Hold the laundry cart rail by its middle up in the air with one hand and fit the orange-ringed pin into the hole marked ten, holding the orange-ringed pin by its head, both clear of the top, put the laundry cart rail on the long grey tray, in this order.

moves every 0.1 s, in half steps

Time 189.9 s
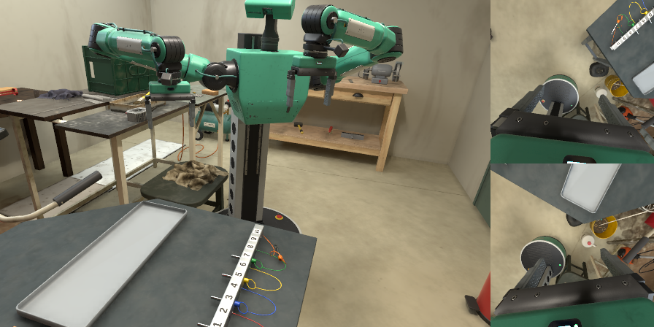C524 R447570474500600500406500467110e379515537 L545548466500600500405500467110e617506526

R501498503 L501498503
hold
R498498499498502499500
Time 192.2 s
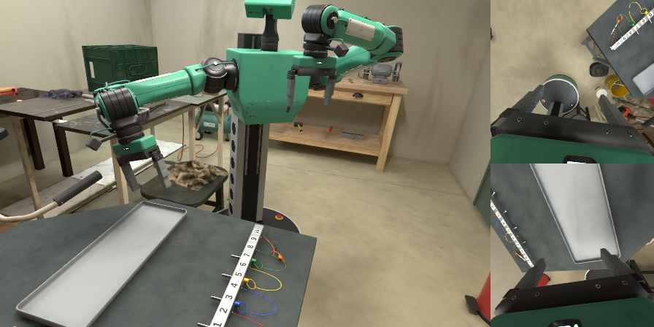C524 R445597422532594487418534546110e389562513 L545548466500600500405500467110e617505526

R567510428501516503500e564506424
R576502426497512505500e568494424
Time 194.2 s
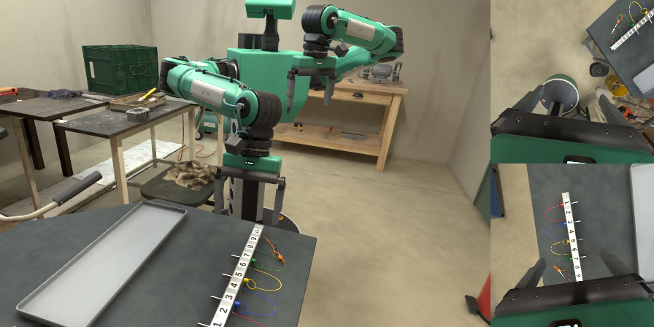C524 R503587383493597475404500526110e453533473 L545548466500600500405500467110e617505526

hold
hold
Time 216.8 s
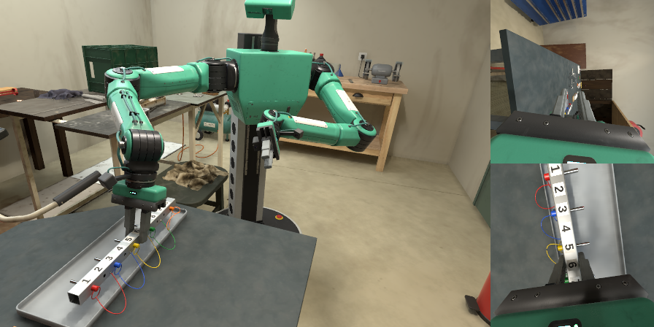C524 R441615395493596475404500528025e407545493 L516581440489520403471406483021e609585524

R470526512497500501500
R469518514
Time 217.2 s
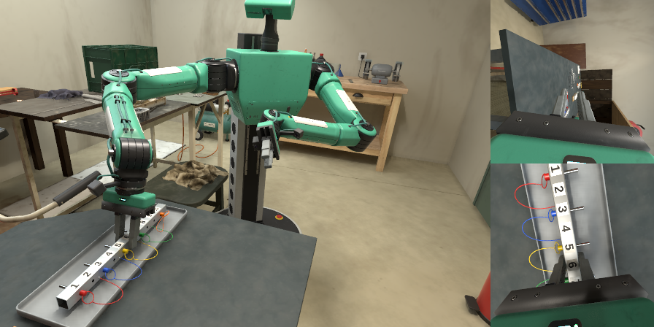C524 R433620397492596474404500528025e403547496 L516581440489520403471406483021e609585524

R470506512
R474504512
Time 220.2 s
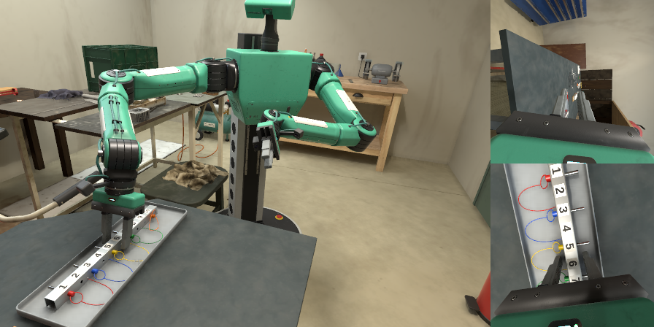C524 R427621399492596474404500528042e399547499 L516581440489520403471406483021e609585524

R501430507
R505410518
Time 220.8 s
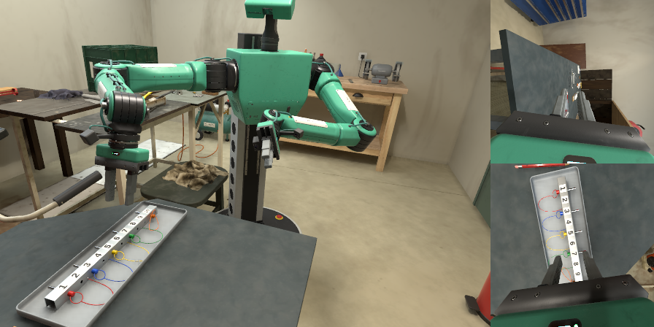C524 R430594408492596473404500528042e392541506 L516581440489520403471406483021e609585524

R507470526
R505486513
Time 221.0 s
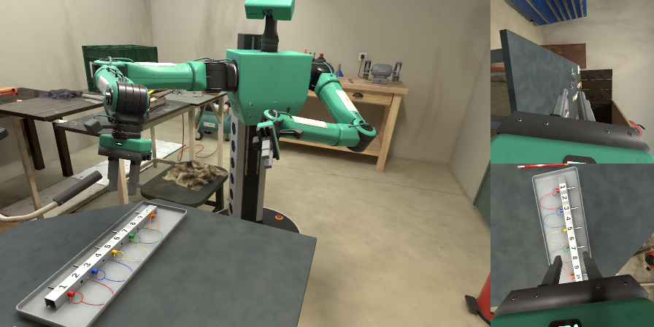C524 R431591411492596473404500528042e391540508 L516581440489520403471406483021e609586524

hold
hold
hold
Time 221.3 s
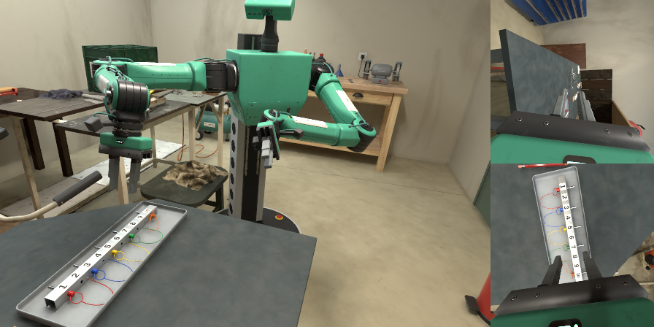C524 R431591411492596473404500528042e391540508 L516581440489520403471406483021e609585524

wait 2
R502498501
hold
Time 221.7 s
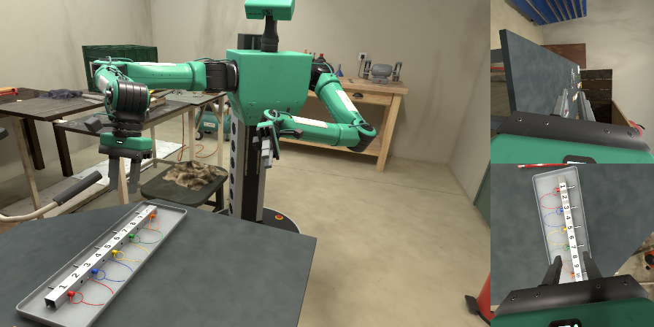C524 R431591411492596474404500528042e391540508 L516581440489520403471406483021e609585524

hold
hold
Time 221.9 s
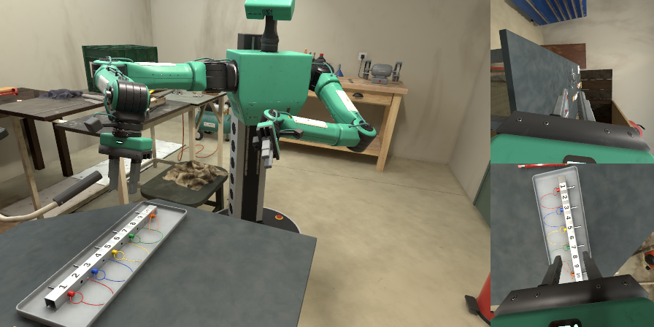C524 R431591411492596474404500528042e391540508 L516581440489520403471406483021e609586524

hold
hold
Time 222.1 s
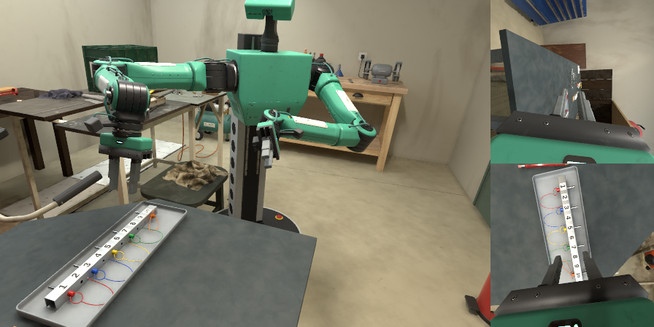C524 R431591411492596474404500528042e391540508 L516581440489520403471406483021e609586524

hold
hold
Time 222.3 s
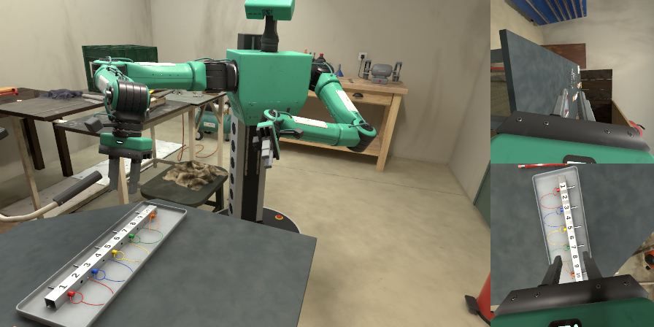C524 R431591411492596474404500528042e391540508 L516581440489520403471406483021e609586524

done
